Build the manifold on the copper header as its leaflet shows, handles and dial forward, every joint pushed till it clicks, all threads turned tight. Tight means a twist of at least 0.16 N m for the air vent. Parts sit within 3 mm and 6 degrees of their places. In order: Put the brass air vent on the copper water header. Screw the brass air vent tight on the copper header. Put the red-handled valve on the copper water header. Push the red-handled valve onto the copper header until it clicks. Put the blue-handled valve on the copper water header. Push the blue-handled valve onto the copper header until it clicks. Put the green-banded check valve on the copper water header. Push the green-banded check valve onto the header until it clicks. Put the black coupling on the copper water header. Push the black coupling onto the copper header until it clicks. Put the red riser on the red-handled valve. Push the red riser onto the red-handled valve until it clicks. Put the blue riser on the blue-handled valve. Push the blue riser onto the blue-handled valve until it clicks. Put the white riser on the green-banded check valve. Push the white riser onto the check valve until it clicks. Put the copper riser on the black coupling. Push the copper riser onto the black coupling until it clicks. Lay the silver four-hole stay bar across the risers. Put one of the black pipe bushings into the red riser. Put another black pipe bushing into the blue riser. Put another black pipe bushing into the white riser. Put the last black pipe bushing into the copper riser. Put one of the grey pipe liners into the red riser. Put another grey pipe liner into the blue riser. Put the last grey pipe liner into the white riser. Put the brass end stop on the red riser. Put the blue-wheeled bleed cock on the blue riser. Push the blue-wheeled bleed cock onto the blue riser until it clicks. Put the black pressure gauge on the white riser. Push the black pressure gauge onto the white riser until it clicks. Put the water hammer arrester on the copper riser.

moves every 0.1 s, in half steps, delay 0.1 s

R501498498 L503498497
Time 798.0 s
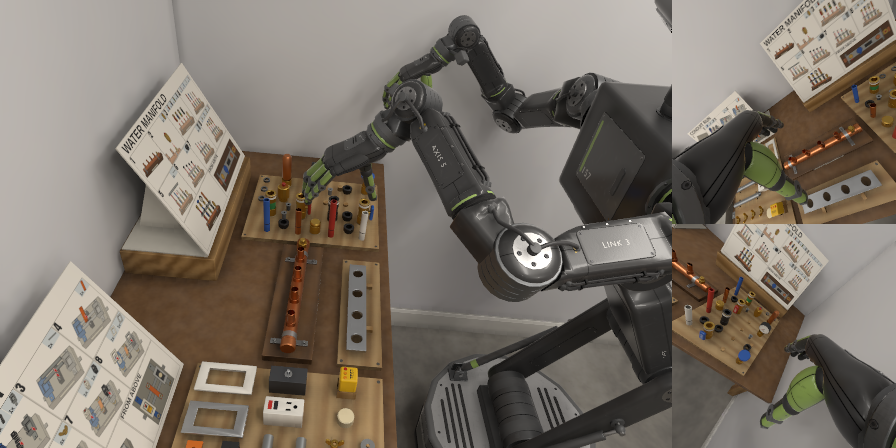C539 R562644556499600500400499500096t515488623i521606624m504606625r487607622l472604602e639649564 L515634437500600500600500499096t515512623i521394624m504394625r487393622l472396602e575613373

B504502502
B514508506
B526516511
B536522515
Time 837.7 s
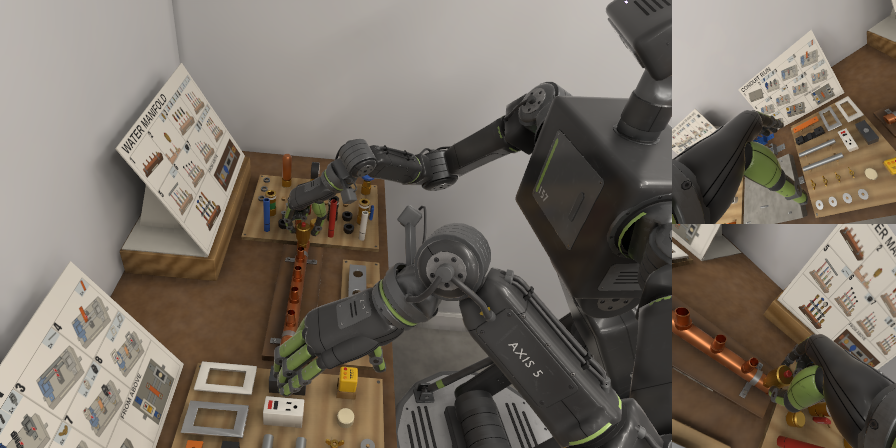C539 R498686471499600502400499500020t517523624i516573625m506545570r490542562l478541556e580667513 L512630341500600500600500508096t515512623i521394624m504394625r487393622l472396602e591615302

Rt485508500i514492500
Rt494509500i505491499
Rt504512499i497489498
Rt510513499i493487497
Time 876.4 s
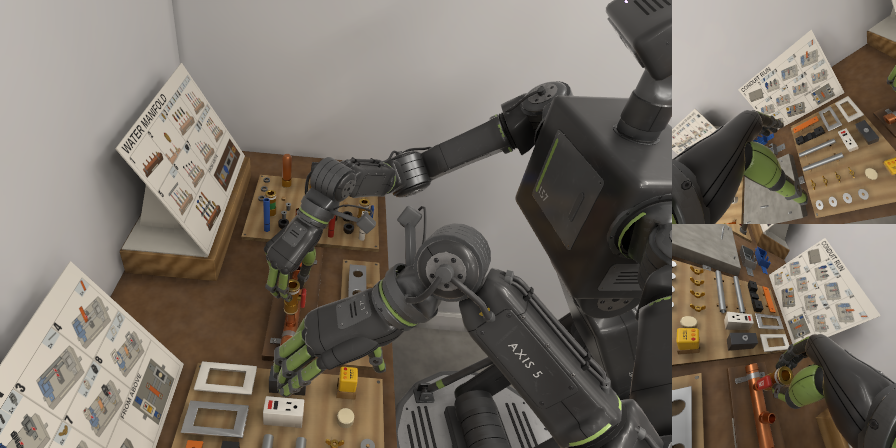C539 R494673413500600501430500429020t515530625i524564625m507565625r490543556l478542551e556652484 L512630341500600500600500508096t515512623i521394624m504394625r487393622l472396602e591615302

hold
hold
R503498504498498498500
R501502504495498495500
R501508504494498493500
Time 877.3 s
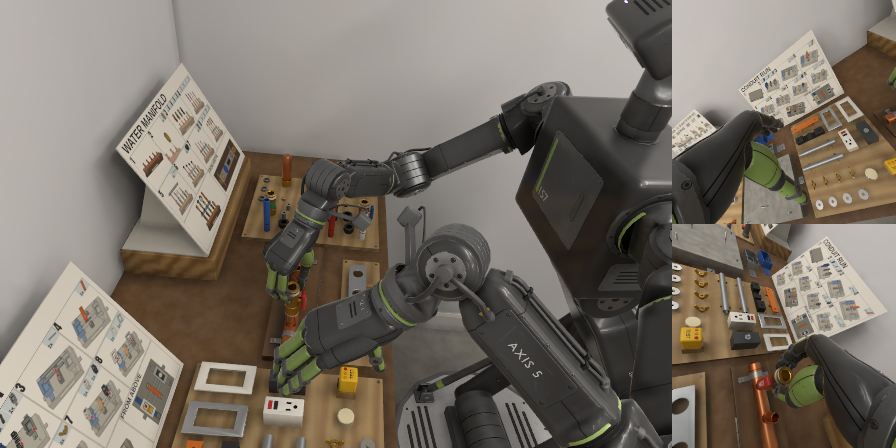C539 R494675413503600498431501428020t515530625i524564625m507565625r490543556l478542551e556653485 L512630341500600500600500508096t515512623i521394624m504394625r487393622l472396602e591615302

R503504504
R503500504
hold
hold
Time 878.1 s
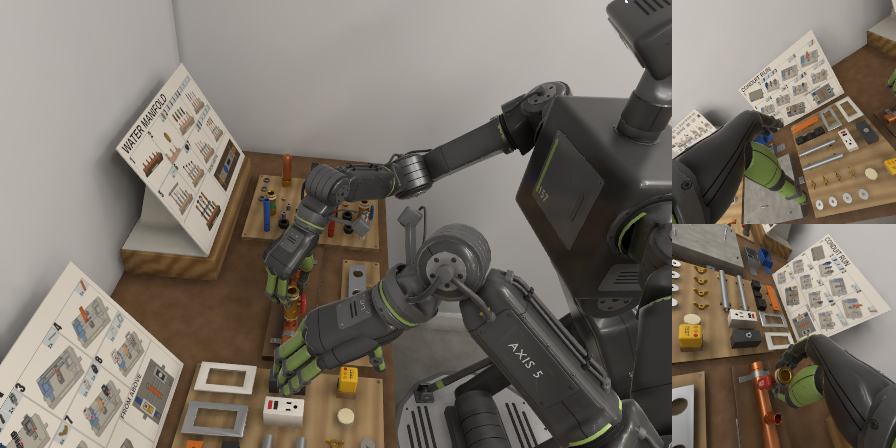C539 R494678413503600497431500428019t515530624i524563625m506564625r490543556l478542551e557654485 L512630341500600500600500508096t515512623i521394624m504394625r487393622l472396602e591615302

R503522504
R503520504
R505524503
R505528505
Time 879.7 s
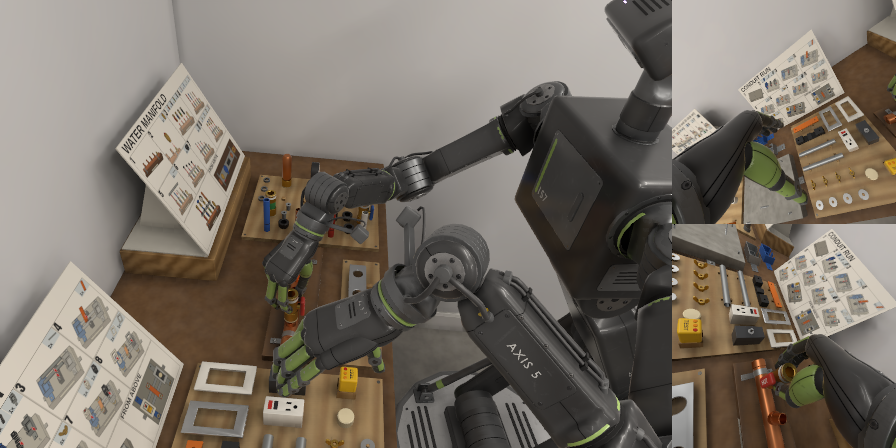C539 R494682413503600498431501428015t515533624i525563625m505563625r490543556l478542551e558656485 L511630341500600500600500508096t515512623i521394624m504394625r487393622l472396602e591615302

hold
hold
R502496502
hold
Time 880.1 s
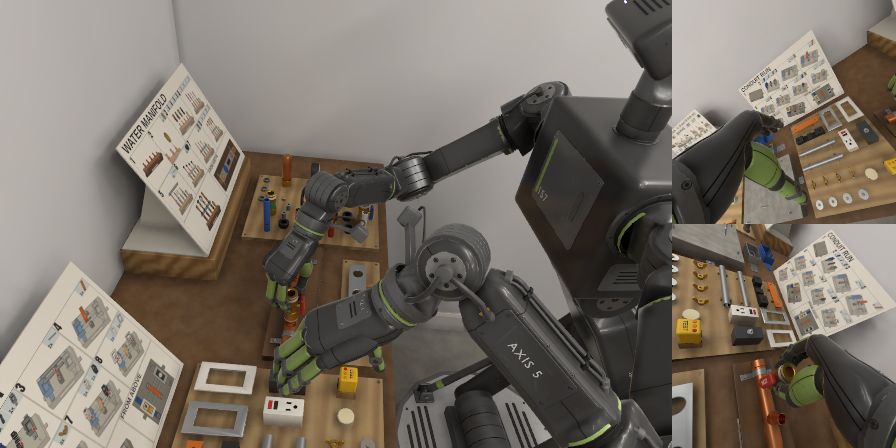C539 R494682413503600498431500428016t515533624i525564625m506563625r490543556l478542551e558655485 L512630341500600500600500508096t515512623i521394624m504394625r487393622l472396602e591615302

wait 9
Rt504529487m500483491
R502498502t503524491i497487496m500486494
Rt501510497i499495499m500494498
Rt500499500i500501500m500501500
Rt500497500i500503500m500503500
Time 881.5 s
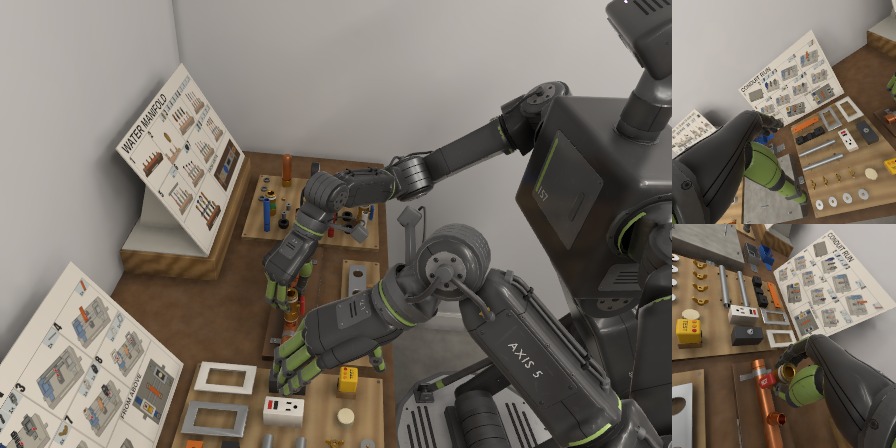C539 R494682413503600498431500428017t515532624i525564625m506563625r490543556l478542551e558655485 L512630341500600500600500508096t515512623i521394624m504394625r487393622l472396602e591615302

Rt500496500i500505500m500505500
Rt500490500i499509500m500510500r500499502l500500502
Ri499507500m500507500r500498506l501498505
Rt500494500i499502500m500503500r500499504l501496505
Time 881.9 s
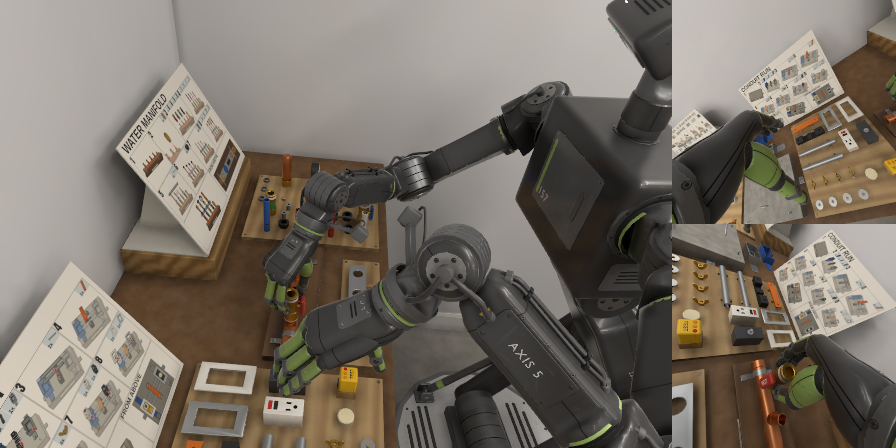C539 R494682413503600498431500428025t514528624i525568625m506568625r490543556l478542551e558655485 L512630341500600500600500508096t515512623i521394624m504394625r487393622l472396602e591615302

R503496504t500499500r501497504l501498505
R503484504500500502500r500498504l500500503
R504470501l500500503
R504458501503500504500r500500502
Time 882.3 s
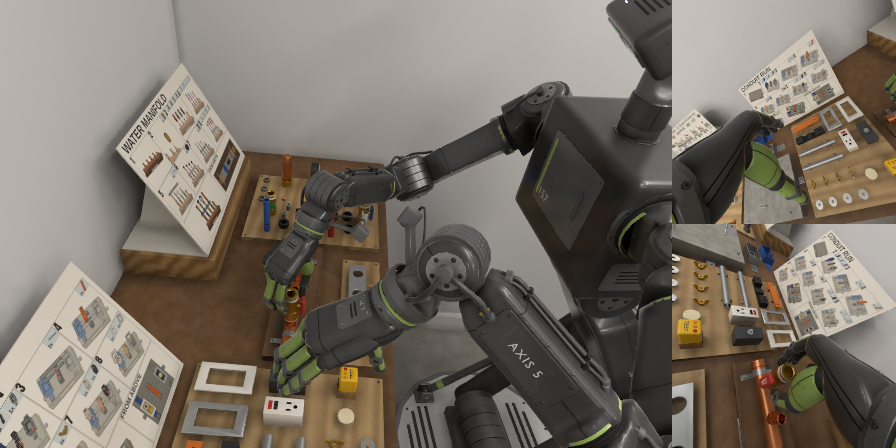C539 R494681413503600498431500428036t514521624i524572625m506573625r490539563l478539558e558655485 L512630341500600500600500508096t515512623i521394624m504394625r487393622l472396602e591615302

R502452502505500505500r500501501
R502458502r500501501
R502468502502500502500r500501501
R502482502
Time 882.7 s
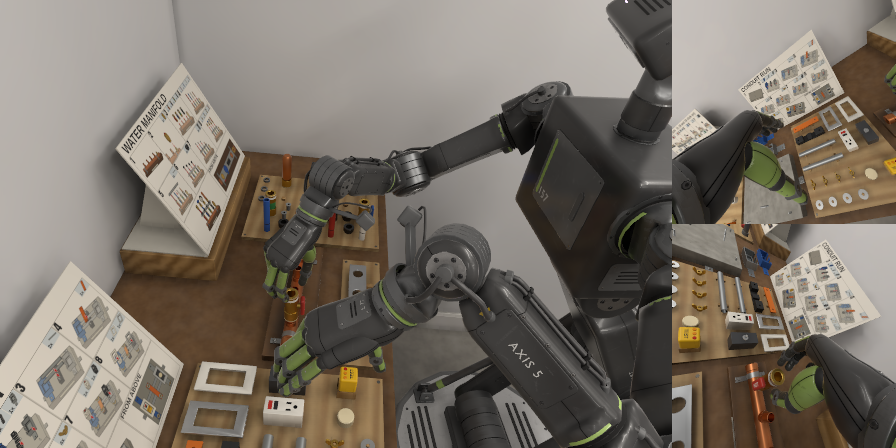C539 R494672413500600500431500428036t514521624i524572625m506573625r490540565l478539559e555652485 L512630341500600500600500508096t515512623i521394624m504394625r487393622l472396602e591615302

hold
hold
Rt501505500i500496500m501496500
Ri500495500
Ri500495500m500496500
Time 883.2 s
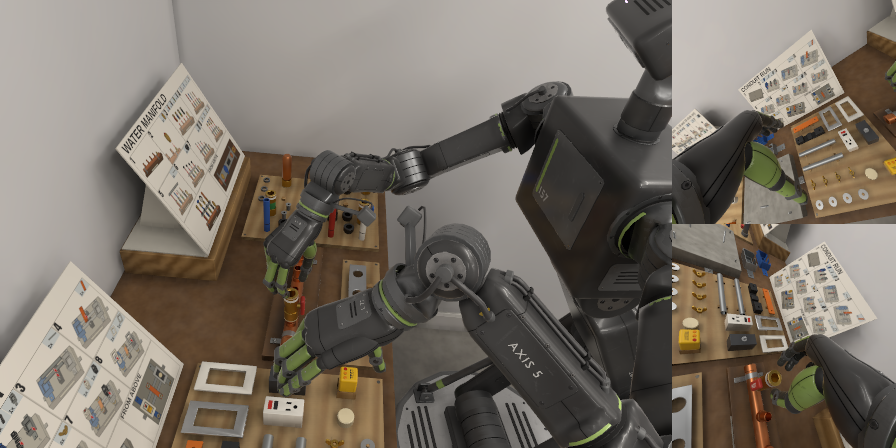C539 R494670413500600501431501428034t515522624i524571625m506572625r490540566l478539560e555651484 L512630341500600500600500508096t515512623i521394624m504394625r487393622l472396602e591615302

Rt500504500i500495500m500496500
Ri500495500m500496500
Rt500504500i500495500m500496500
Rt500504500i500495500m500496500
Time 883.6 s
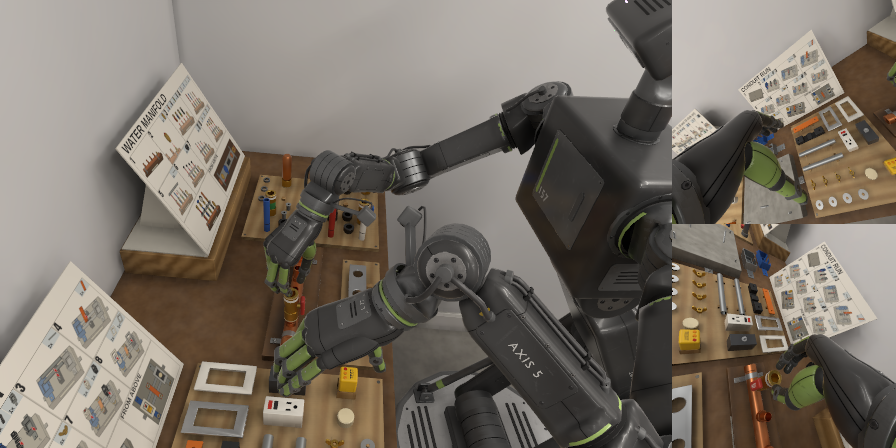C539 R494670413500600501431501428022t515528624i524564625m506566625r490540566l478539560e555651484 L512630341500600500600500508096t515512623i521394624m504394625r487393622l472396602e591615302

Rt500504500i500495500m500496500
Rt500504500i500495500m500496500
Rt500504500i500495500m500496500
Rt500504500i500495500m500496500
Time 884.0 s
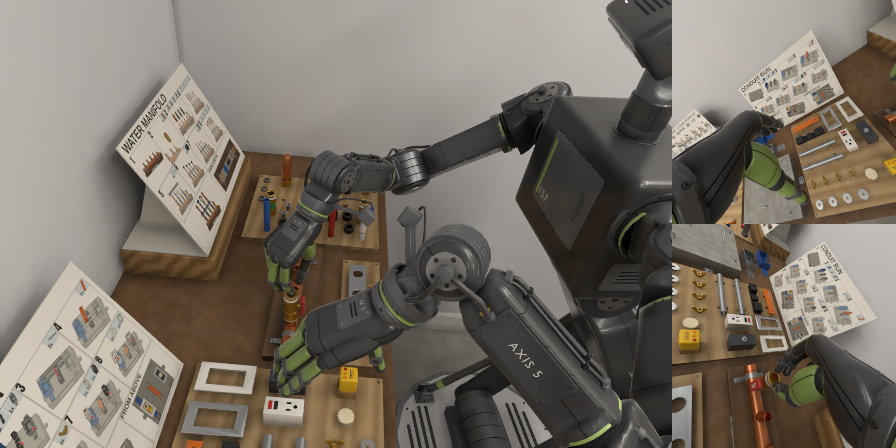C539 R494670413500600501431501428012t515533624i524558626m506561625r490540566l478539560e555651484 L512630341500600500600500508096t515512623i521394624m504394625r487393622l472396602e591615302

Rt499504500i500494500m500496500
Rt499504500m500496500
Rt500504500m500496500
R503500504t500505500m500495500
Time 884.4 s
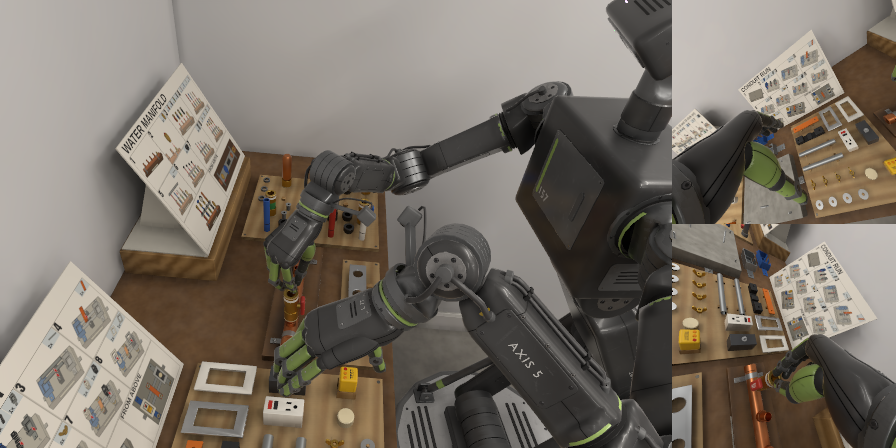C539 R494670413500600501431501428001t515538624i524552626m506556625r490540566l478539560e555651484 L512630341500600500600500508096t515512623i521394624m504394625r487393622l472396602e591615302

R503512504m500498500
R502528502t501508497i499496498m500497498l501500499
R502534502t502519492i497490496m499492496r500500497l501501498
R505532503t503525488i496485494m499488494l501500497
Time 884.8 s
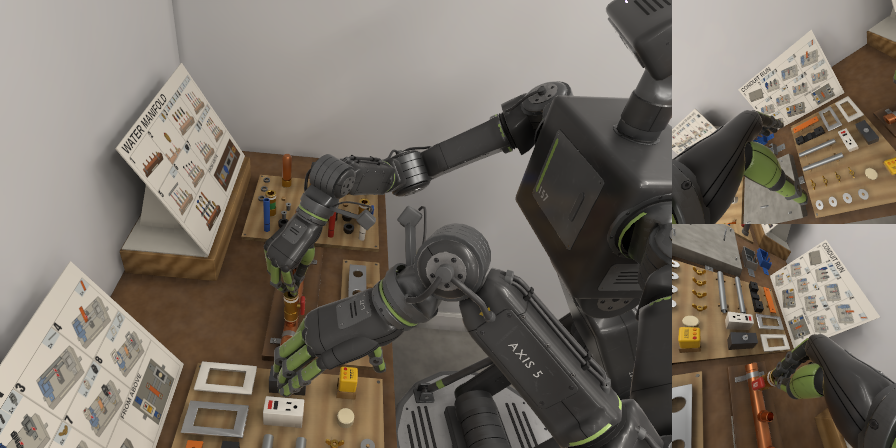C539 R494673413500600501431500428000t515542624i524551625m506552625r490540566l479539559e556652485 L512630341500600500600500508096t515512623i521394624m504394625r487393622l472396602e591615302

R505538503t503519492i497488496m499492496r500500497
R500542502t502513495i497492497m499496498r500500497l500500498
R500536500t501507497i497498499m498499499l500501498
R501526504t502507498i499500500r500501499l500501499
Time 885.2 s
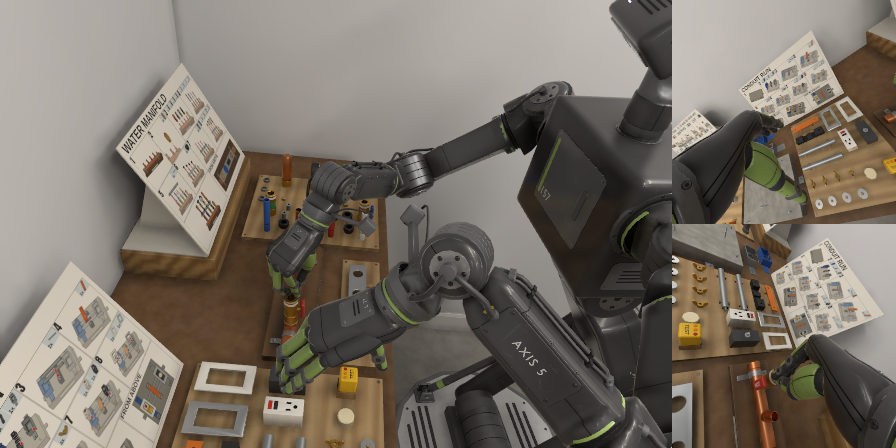C539 R495676413499600500431499428000t513542624i524544624m506549623r490540562l479539556e557653485 L512630341500600500600500508096t515512623i521394624m504394625r487393622l472396602e591615302

R501512504t503509497
R499492504t504510497i500499500
R499474504t503511496i499498499m500498499
R500458502t503510497i499497499
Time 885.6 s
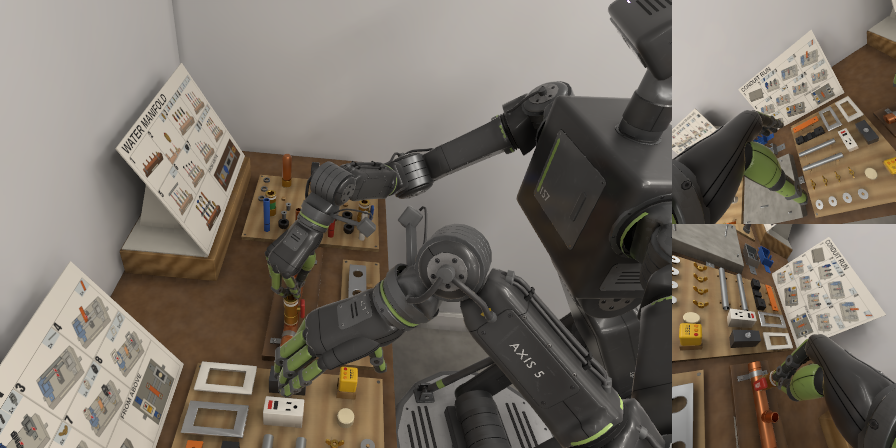C539 R495676413500600501431500428000t513541624i523545624m505550623r490541561l479540555e556653484 L512630341500600500600500508096t515512623i521394624m504394625r487393622l472396602e591615302

R504466501t502509497i498498499
Rt502510497i498497498m500497499
Rt502511496m500496499
Rt503512495i499496498m500496498
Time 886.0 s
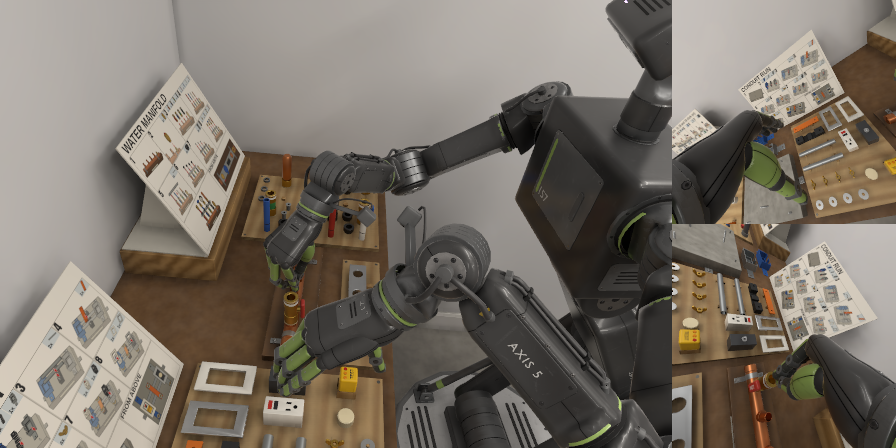C539 R494670413500600501431501428000t513543624i523547625m506551624r490541561l479540555e555651484 L512630341500600500600500508096t515512623i521394624m504394625r487393622l472396602e591615302

Rt503513495i499496498m500495498
Rt503512496i499497498m500496498r500501498l500501498
Rt502503499i500501500m501500500r500500497
Rt501502499i501503500m500501500r499501498
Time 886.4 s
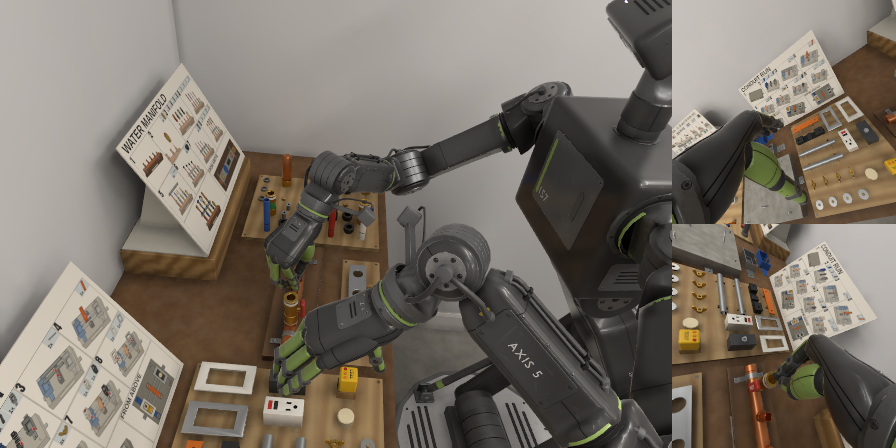C539 R494670413500600501431501428000t513543624i523546624m506551624r490541561l479540555e555651484 L512630341500600500600500508096t515512623i521394624m504394625r487393622l472396602e591615302

Rt501502499
Rr500500501l500499501
R501494504500498500500
R501492504500496502500i501504501
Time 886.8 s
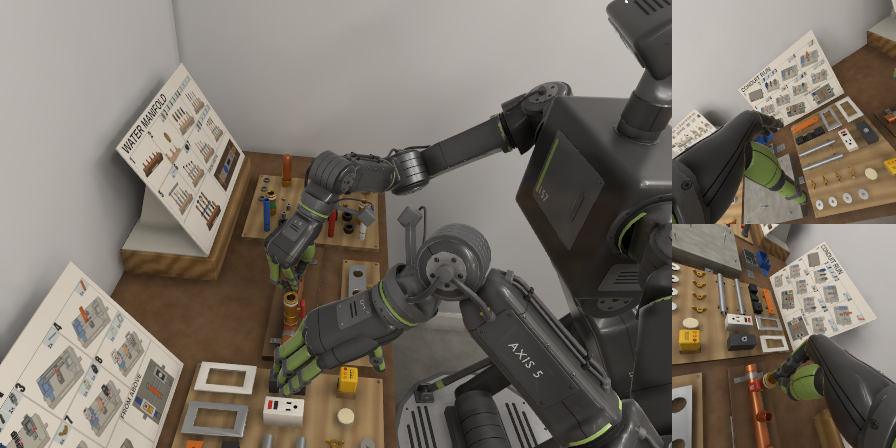C539 R494670413500600501431501428000t513542624i523547625m506552624r490542559l478541554e555651484 L512630341500600500600500508096t515512623i521394624m504394625r487393622l472396602e591615302

R500496502500492502500t501497500i502508502m500504501r500500502l501500501
R502504502498488500500t500486501i504519503m500514502l500500503
R502510502498490500500t500478501i502523502m500520501r500500502l500500503
R501514504500494500500t500481500i501522500m500517500r500500502l500500503
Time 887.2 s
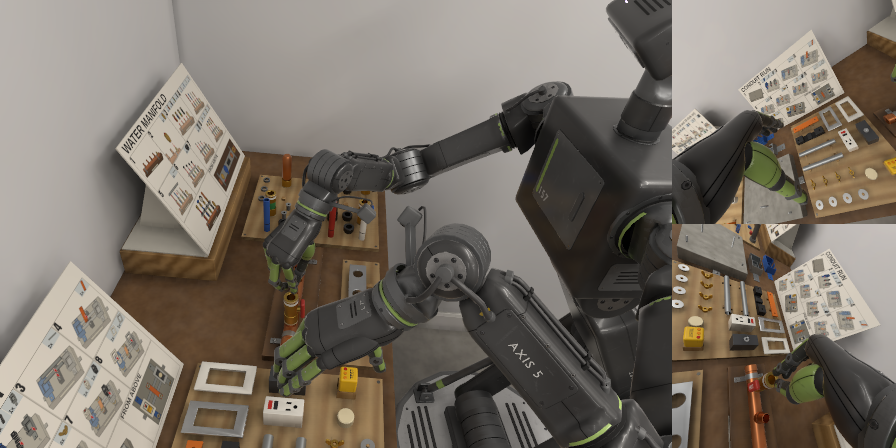C539 R494670413499600501435500424003t514537624i525553626m506557625r490541561l479540555e555650485 L512630341500600500600500508096t515512623i521394624m504394625r487393622l472396602e591615302

Ri499514498r500500502
Rt501496500i499506498r500500502
R502498502t501499500i499501499r500500502
Rt501501500i499499499l500499501
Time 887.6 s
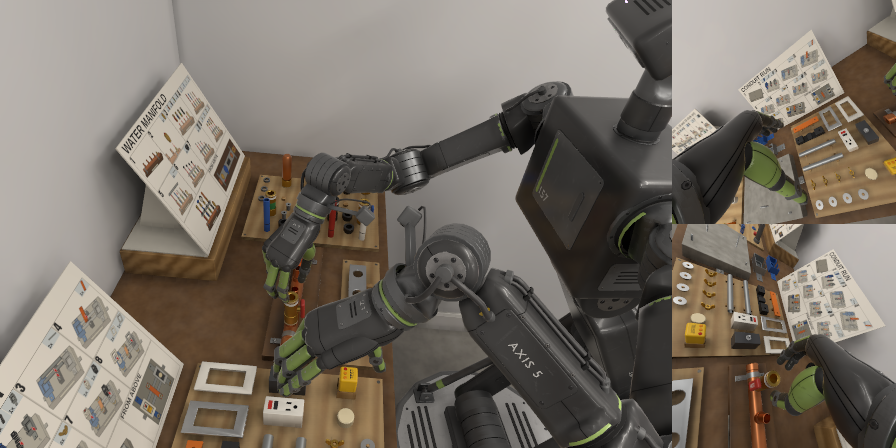C539 R494672413499600501437500422040t514519624i525575626m506574625r490541564l478540558e555651485 L512630341500600500600500508096t515512623i521394624m504394625r487393622l472396602e591615302

Rt501501500r500499501
Rr500499501l501499501
Rr500499501
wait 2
R502508500
R502520500
R502530500
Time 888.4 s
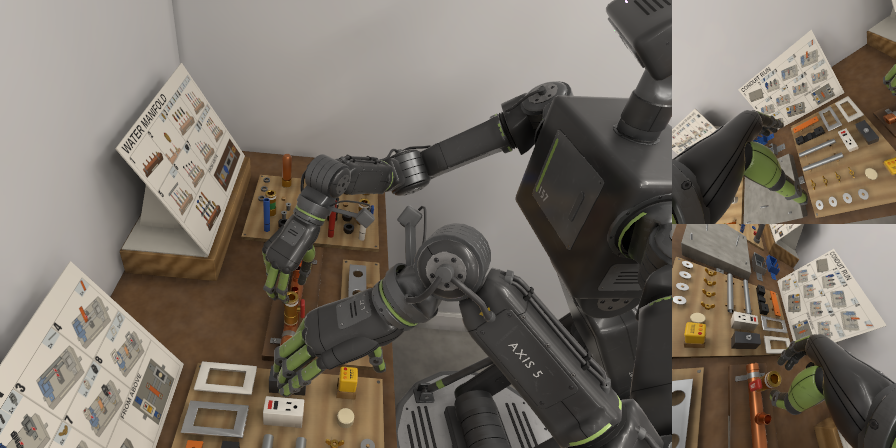C539 R494673413499600501437500422039t515520624i524574625m506574625r490540566l479539560e555651485 L512630341500600500600500508096t515512623i521394624m504394625r487393622l472396602e591615302

R502534500
R502532502
R502524502
R501512504
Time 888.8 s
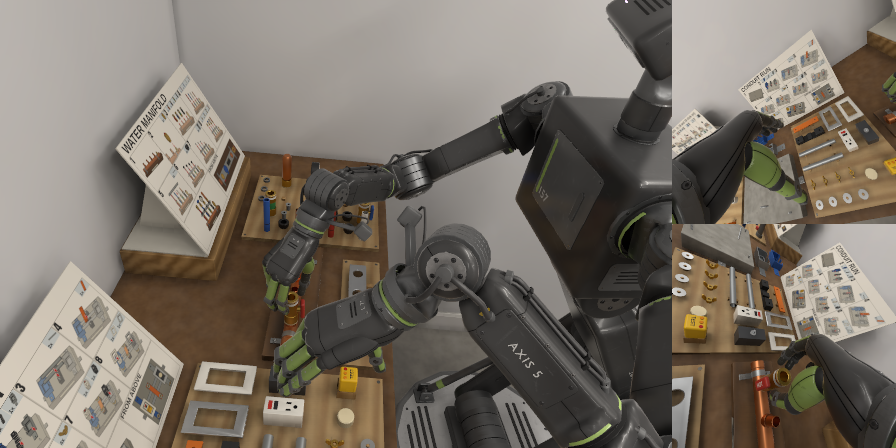C539 R494681412499600501437500422039t515520624i524574625m506574625r490540566l479539560e557654485 L512630341500600500600500508096t515512623i521394624m504394625r487393622l472396602e591615302

hold
hold
Rt500505500i500495500m500495500
hold
R502498502i500495500m500495500
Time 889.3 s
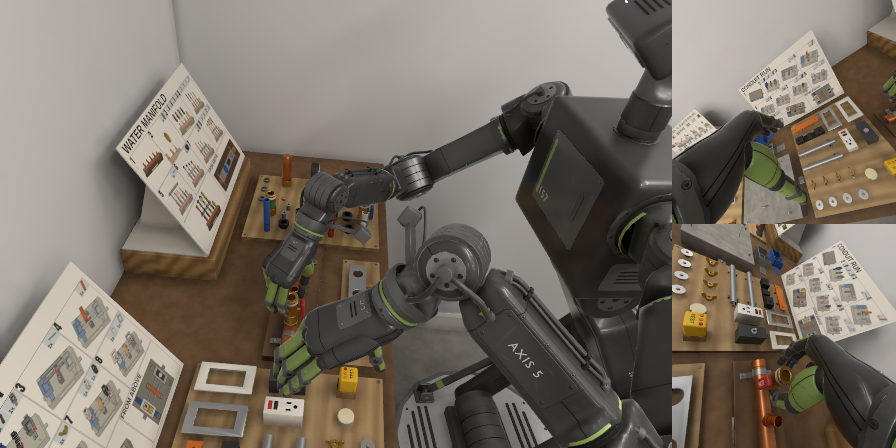C539 R494682413499600501437500422039t515520624i524573625m506574625r490540566l479539560e558655485 L512630341500600500600500508096t515512623i521394624m504394625r487393622l472396602e591615302

Rt500504500i500495500m500495500
Ri500495500m500495500
Rt500504500i500495500m500495500
Rt500504500i500497500m500494500
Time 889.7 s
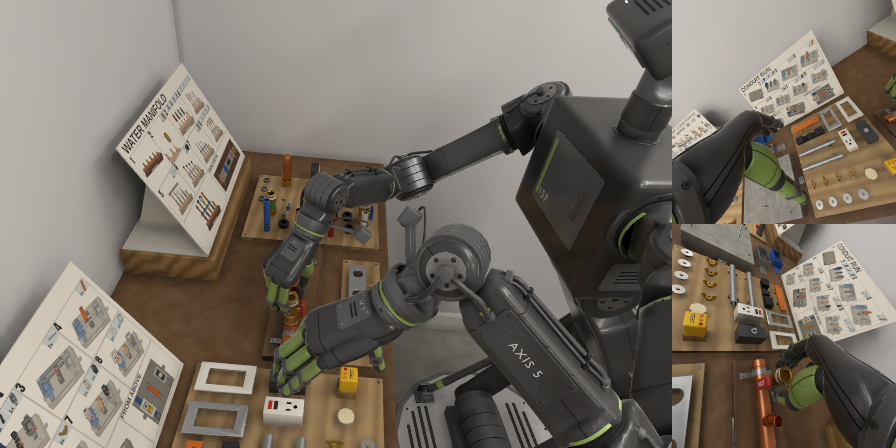C539 R494682413499600501437500422025t515526624i524566625m506566626r490540566l479539560e558655485 L512630341500600500600500508096t515512623i521394624m504394625r487393622l472396602e591615302

Rt500499500i500499500m500499500
Rt500506498i499497499m500497498r500500499l500500499
Rt501513497i499494498m500494497r500500497l500500497
Rt502517495i498491497m500492496l501500497
Rr500500497
Rt502516496i499491498m500491497r500500497l501501497
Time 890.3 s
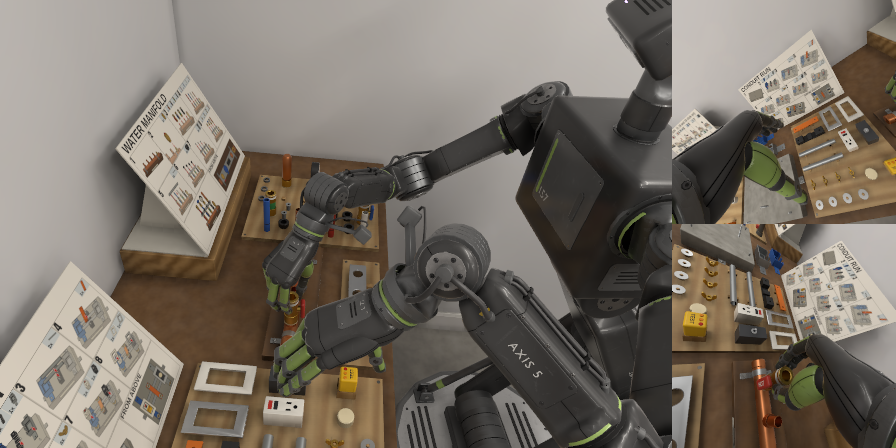C539 R494682413499600501437500422020t515529624i524564625m506564625r490540563l479539557e558655485 L512630341500600500600500508096t515512623i521394624m504394625r487393622l472396602e591615302

R502496502
Rr500500497l500500498
Rt501518495i498490497r500500497l500500498
R502496502500508500500t501519494m499490496l500500498
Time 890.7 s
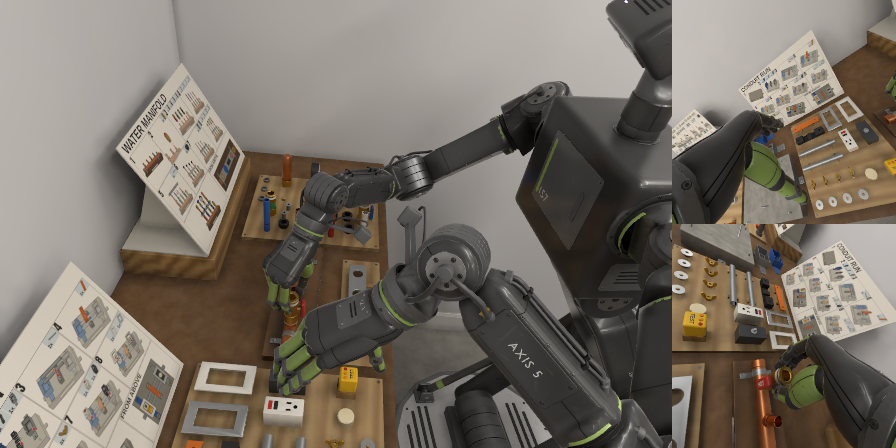C539 R494682413499600501437500422020t515529624i525563626m506564625r491540560l479539554e558655485 L512630341500600500600500508096t515512623i521394624m504394625r487393622l472396602e591615302

R502496502500518500500r499501498l500501498
R502496502500524500500t502519494
R500496502500524502500
R500496502500524502500t505519494r500501499l500501499
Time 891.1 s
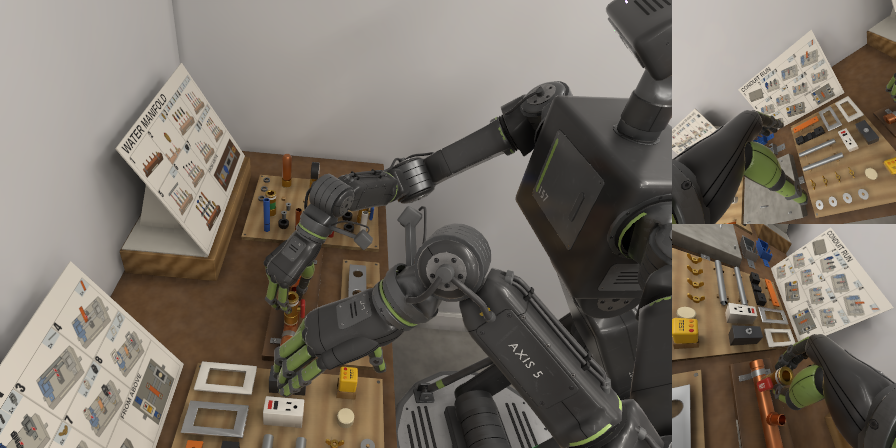C539 R494682412499600501427500431019t513529624i524563626m506564626r490541557l479540552e559656484 L512630341500600500600500508096t515512623i521394624m504394625r487393622l472396602e591615302

R500496502498522500500
R500496502498508500500
R503496504500492500500t506519494r500502499
R503496504500484500500
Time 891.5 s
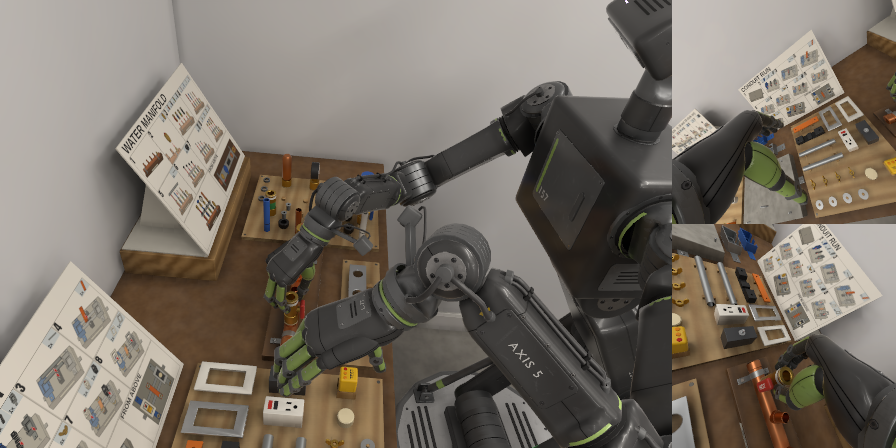C539 R494682412499600500421500438019t513529624i524563626m506564626r490541556l478541551e560657483 L512630341500600500600500508096t515512623i521394624m504394625r487393622l472396602e591615302

R500496502500486500500
R502496502500492500500
R502496502
hold
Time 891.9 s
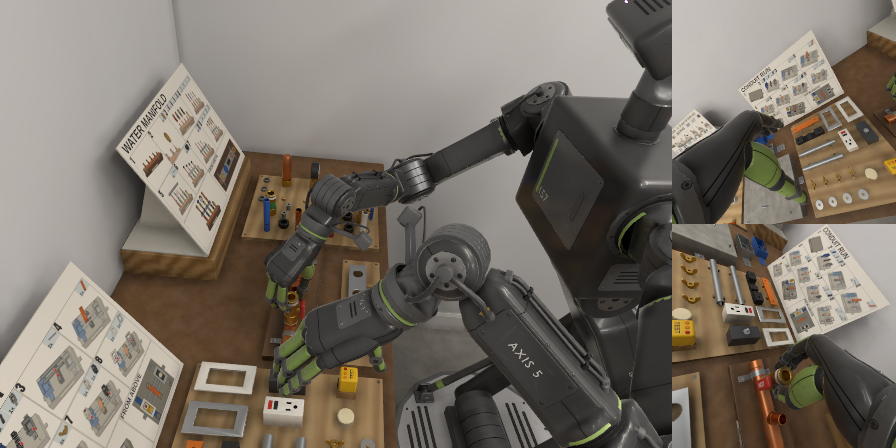C539 R494682413499600501427500432019t515529624i524563626m505563625r490543556l478541551e559656484 L512630341500600500600500508096t515512623i521394624m504394625r487393622l472396602e591615302

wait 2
Rt502510497i499495498m500495498
Rt500501500i500499500m500499500
Rt500498500i500502500m500502500
Rt500496500i500504500m500504500
Rt500491500i500511500m500510500r500499502l500499501
Rt501491500i499510500m500509500r500497503l501497503
Rt501496500i499506500m501506500r500498506l501498505
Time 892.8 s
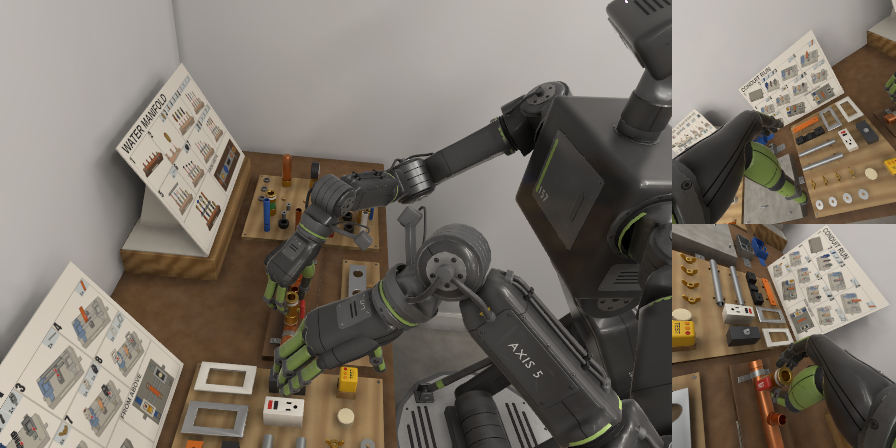C539 R494681412499600501427500432035t514521624i525571626m505571626r490542557l478541552e559656484 L512630341500600500600500508096t515512623i521394624m504394625r487393622l472396602e591615302

Ri499501500r500499504
Rt500501500i500499500m501500500l500500502
Rr500500502l500500502
R502492502
R502478502r500500502
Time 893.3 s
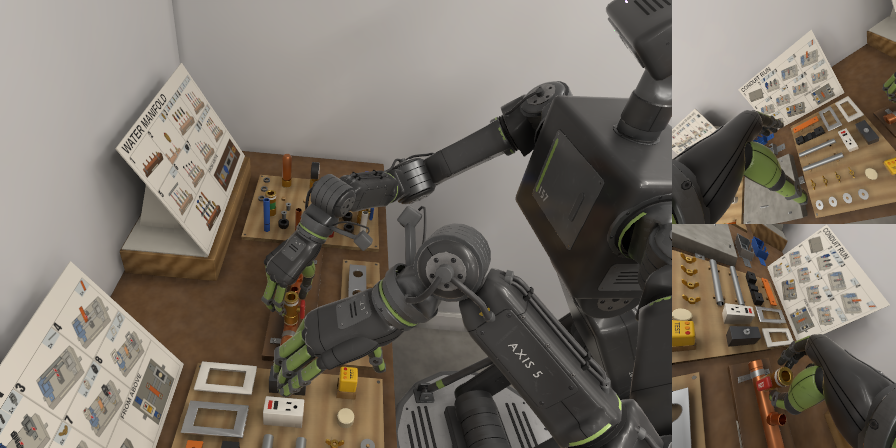C539 R494682412499600501427500432040t515519624i524574626m507574626r490540562l479539556e559656484 L512630341500600500600500508096t515512623i521394624m504394625r487393622l472396602e591615302

R503456505r500500502l500500502
R507436513r500500502
R515442536500498500500r500500502
R530466569
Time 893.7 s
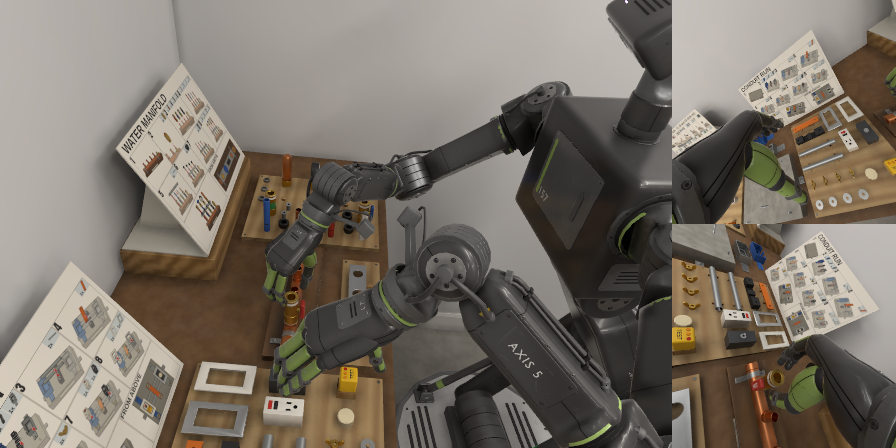C539 R494673413499600501427500432040t515519624i524574626m507574626r490540565l478539559e557653484 L512630341500600500600500508096t515512623i521394624m504394625r487393622l472396602e591615302

R542490596500498500500
R545500603
R545506603502496500500
R545508601
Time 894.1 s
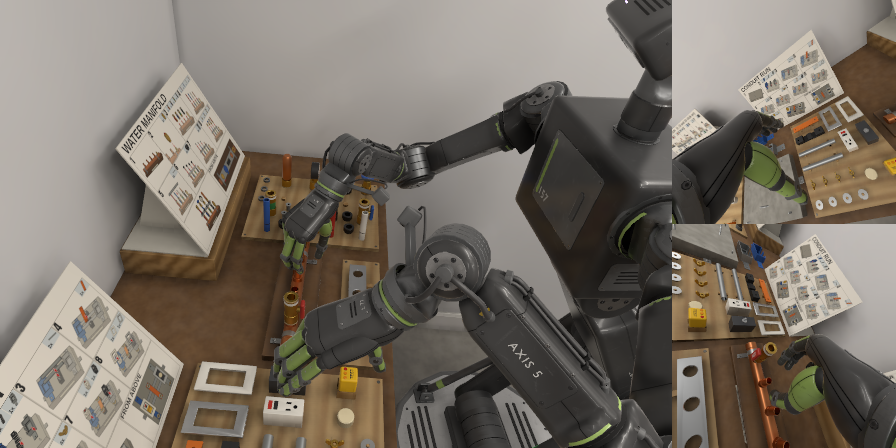C539 R502669431498600500428499431040t515519624i524574626m507574626r490540566l478539559e562656500 L512630341500600500600500508096t515512623i521394624m504394625r487393622l472396602e591615302

R545508601
R545506601500496498500
R545508603
R545508601
